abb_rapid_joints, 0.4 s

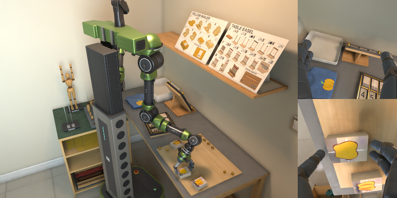R joints 73 -10 93 -33 -105 -58, 102 -494 48, 0 0 -100, 95 -30 0, 86, tips 0 -52 145, 12 51 146, -12 50 147. L joints 44 8 139 86 -112 83, 475 323 516, 81 -18 -55, -14 -98 11, 126, tips 0 75 145, 12 -74 147, -12 -74 147. Torso joints 746. Base. Camera -790 -1274 1268, 54 67 -50, 77 -64 -3
T_ROB_R: MoveAbsJ [73.4,-10.0,92.8,-33.4,-105.1,-58.3], vmax, fine, tool0;
T_ROB_R: g_MoveTo 85.8;
T_ROB_R: Set_thumb [0.0,-52.1,145.3];
T_ROB_R: Set_index [11.5,51.1,146.2];
T_ROB_R: Set_middle [-11.5,50.5,147.1];
T_ROB_L: MoveAbsJ [43.8,8.4,139.4,86.2,-112.1,83.2], vmax, fine, tool0;
T_ROB_L: g_MoveTo 126.1;
T_ROB_L: Set_thumb [0.0,75.2,145.4];
T_ROB_L: Set_index [11.5,-74.1,146.5];
T_ROB_L: Set_middle [-11.5,-74.1,146.5];
Set_torso [745.8];
Set_base [0.0,0.0,0.0];

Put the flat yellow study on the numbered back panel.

T_ROB_R: MoveAbsJ [73.3,-9.6,91.0,-33.2,-104.1,-57.4], vmax, fine, tool0;
T_ROB_R: g_MoveTo 84.2;
T_ROB_R: Set_thumb [0.0,-49.4,145.3];
T_ROB_R: Set_index [11.5,48.8,146.2];
T_ROB_R: Set_middle [-11.5,49.2,146.5];
Set_base [0.1,0.0,0.0];
